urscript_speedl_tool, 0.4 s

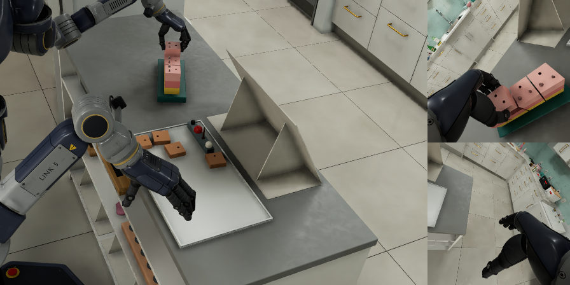R -35 789 780, 0 100 0, 100 0 0, 96, tips 15 -12 123, 21 106 124, 4 106 125, -13 107 122, -28 104 102. L -50 1013 1777, 0 100 0, -100 0 -4, 47, tips 16 -16 124, 21 -78 125, 4 -78 126, -12 -77 122, -27 -75 109. Base. Camera 1151, 6 63 78, 100 -9 0

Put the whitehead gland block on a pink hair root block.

speedl(in_tool([0.000, 0.000, 0.000, 0.00, 0.00, 0.00]), a=5) # right
rq_move(0) # right
set_thumb([0.000, 0.000, 0.000]) # right
set_index([0.000, 0.000, 0.000]) # right
set_middle([0.000, 0.000, 0.000]) # right
set_ring([0.000, 0.000, 0.000]) # right
set_little([0.000, 0.000, 0.000]) # right
speedl(in_tool([0.000, 0.000, 0.068, 0.00, 0.00, 0.01]), a=5) # left
rq_move(169) # left
set_thumb([0.000, 0.000, 0.000]) # left
set_index([0.000, 0.000, 0.000]) # left
set_middle([0.000, 0.000, 0.000]) # left
set_ring([0.000, 0.000, 0.000]) # left
set_little([0.000, 0.000, 0.000]) # left
set_base([0.000, 0.000, 0.000])
